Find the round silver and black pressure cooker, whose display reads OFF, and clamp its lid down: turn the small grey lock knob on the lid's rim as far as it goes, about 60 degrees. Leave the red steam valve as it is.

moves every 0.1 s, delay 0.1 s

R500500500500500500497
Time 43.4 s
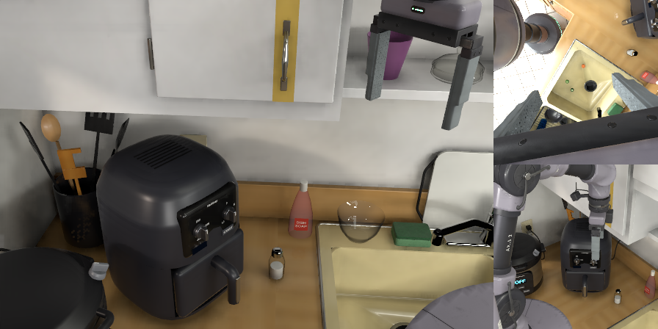C532 R553572402500600500435500576110e562476328

R494503501
R484508502499501501492
R471514504498502503500
R459520506497502505494
R454523506497503505500
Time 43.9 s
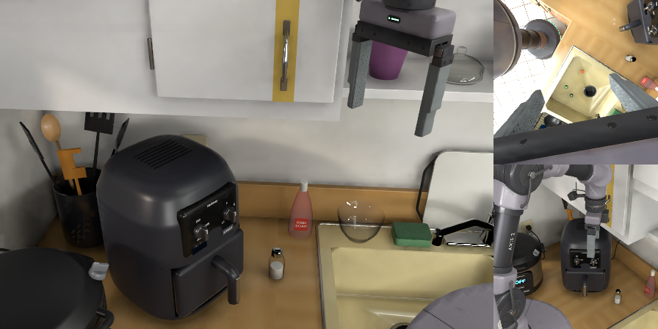C532 R541578404497600497437500577096e558478334

R452524506498503505494
R452524506498503506500
R452523506498503506495
R452523506498503506500
R452524506498502506494
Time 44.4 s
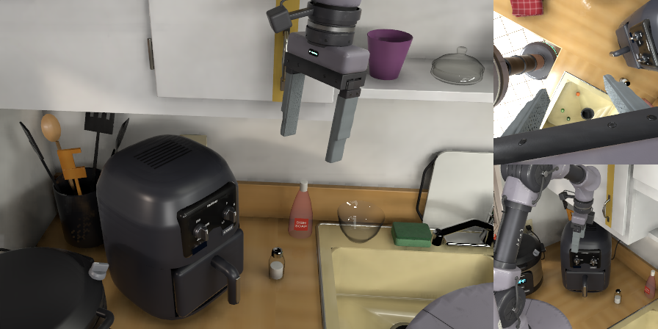C532 R515591407489599492441500581085e548486347

R452525505497502506500
R453525505497503506495
R453525506498504506500
R453525506498503506494
R453525505498503507500
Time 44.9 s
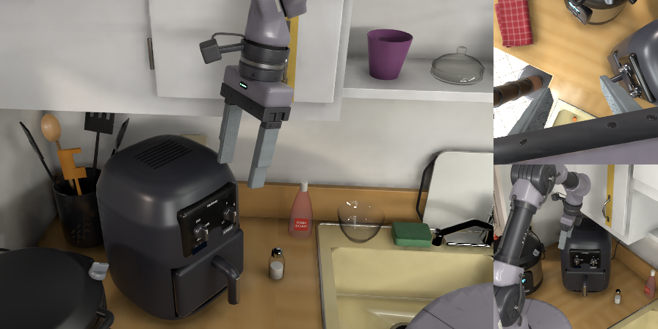C532 R490604410480597487445500584068e536499358

R453525505498503507495
R454526505498503506500
R453527505498503506494
R453528504498503506500
R454528504498504506495
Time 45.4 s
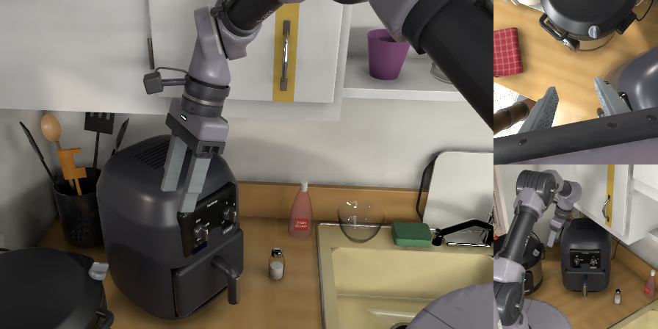C532 R464619412471594482449501586057e523518366

R455529503498504507500
R457531503498503507495
R460531502498503506500
R465530500499503506500
R473525499499503505500
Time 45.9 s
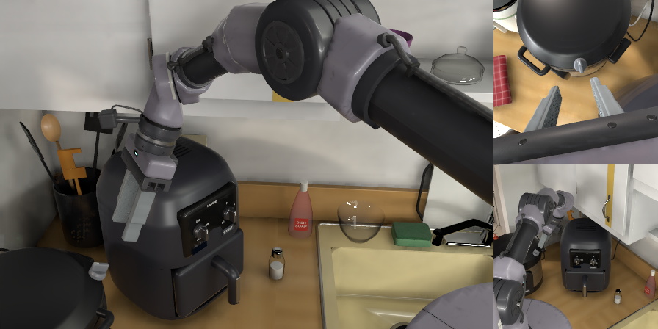C532 R442636413462590479454501589047e513542369

R484518499
R492510499500501503500
hold
R499501501
hold
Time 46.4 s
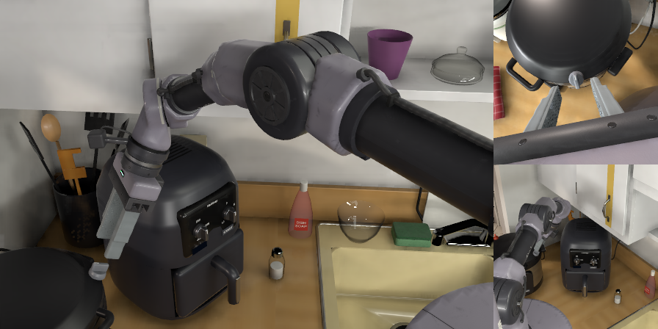C532 R438641412459589479456500590047e512549369

R499500500500500500491
R498505499
R495513498500500500481
R492519497
R491521496501500501496
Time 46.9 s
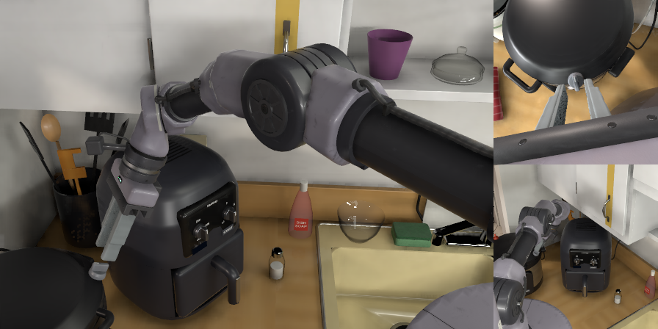C532 R436646411459589479455501589028e510555369

R492517497
R495511498500500500500
R497507499
hold
hold
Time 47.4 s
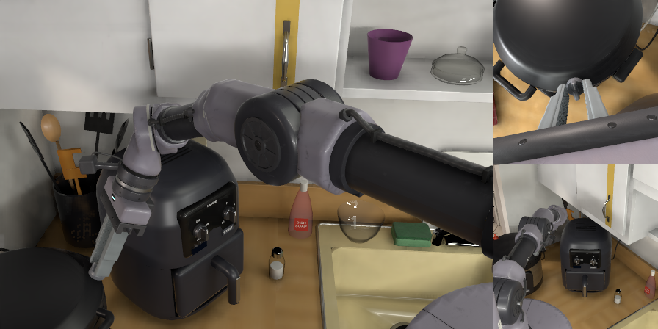C532 R433651410459589479455500589024e509562368

R500499500500500501476
hold
R500500500
hold
hold
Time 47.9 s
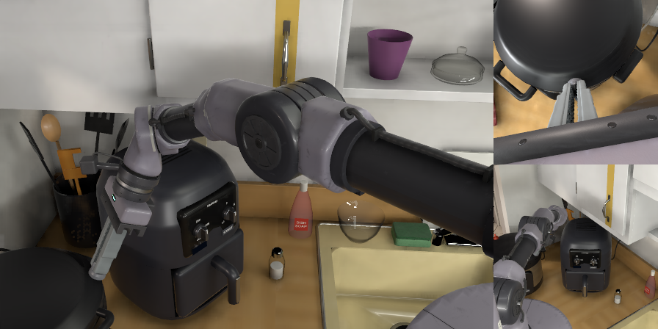C532 R433651410458588479455500589008e509561368

R500501501498506498500
R500501501494515496500
R500501501489525494500
R500501501485533492500
R500501501483537491500
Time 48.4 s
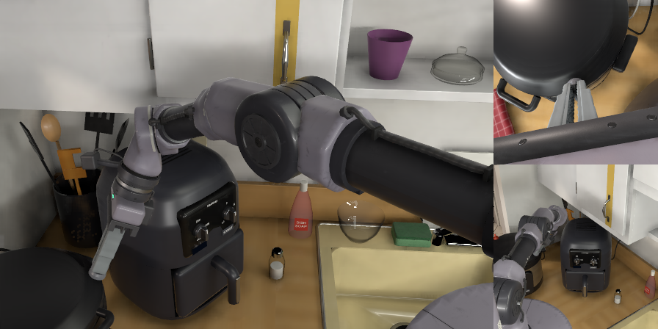C532 R433651410458589479489518598008e509561368

R500501500483537491500
R500500500485531492500
R500500500489524494500
R500500500493516496500
R500500500495510498500
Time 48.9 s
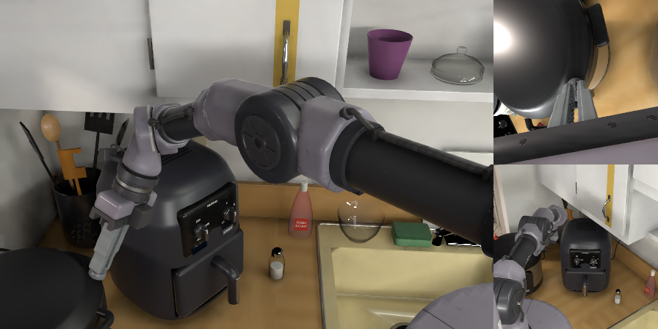C532 R433651410459589480542538582008e509561368

R500500500497507498500
R500500500498505499500
R500500500498504499500
hold
hold
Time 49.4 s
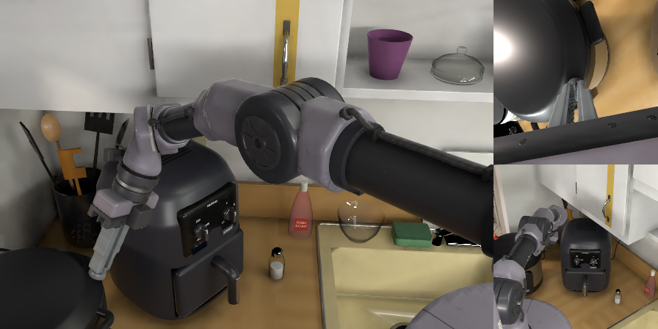C532 R433651410459589479547540579008e509561368

R500500500499503499525
hold
hold
hold
hold
hold
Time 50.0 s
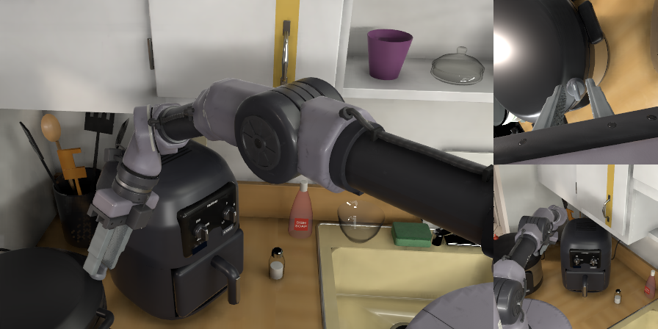C532 R433651410459589480549540577033e509561368

R501498500499501500511
R505489501
R511479502500500500521
R518466500
R524458497500500500517
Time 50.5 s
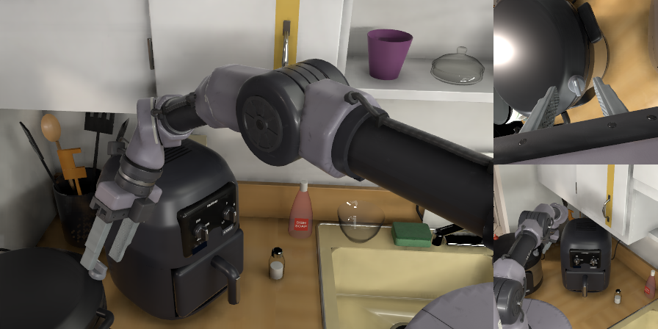C532 R438643411458589480549541577065e511547369

R525459494
R522465492499499499506
R515475492
R509485494
R504493497
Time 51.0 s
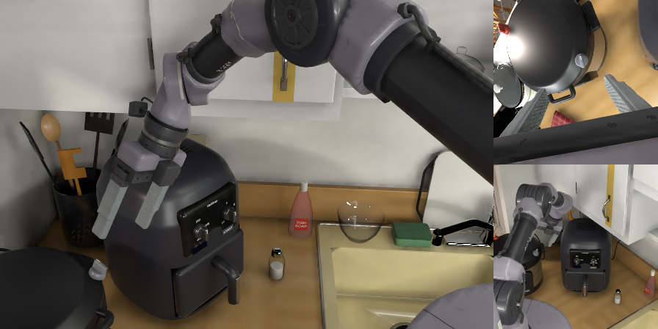C532 R447627408458588480549541577088e517525366

hold
R500500500
hold
hold
hold
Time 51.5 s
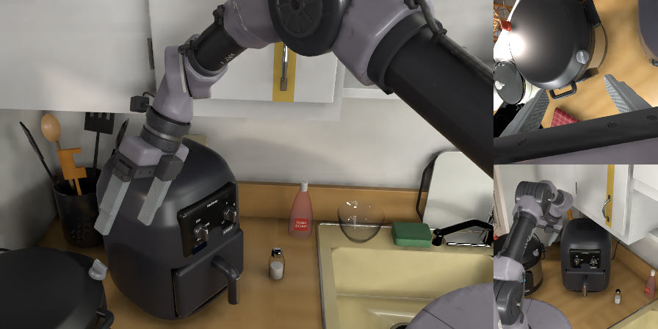C532 R448626407459589479549541577088e517525366

hold
hold
hold
hold
hold
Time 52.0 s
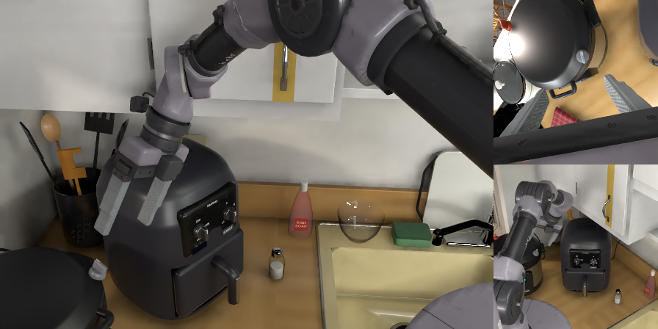C532 R448626407459589479549541577088e517525366

hold
hold
hold
hold
hold
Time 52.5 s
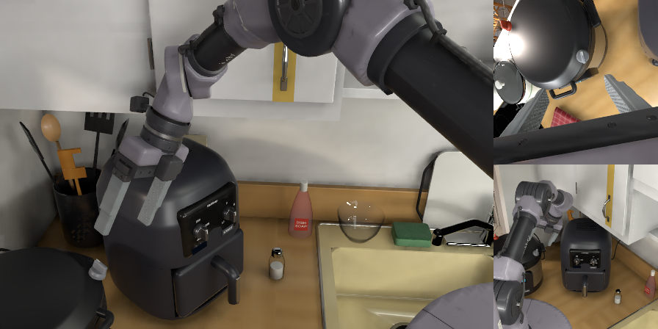C532 R448626407459589479549541577088e517525366

done
